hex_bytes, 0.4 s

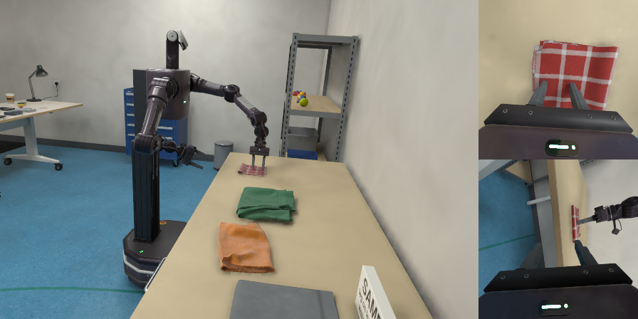R -168 584 1805, 91 40 7, 41 -91 -6, 65. L 145 597 1799, -3 98 -20, -99 0 14, 44. Base. Camera 1417, 2 29 96, 100 -6 0

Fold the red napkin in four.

800800800800800800681802806826800800800986800800800
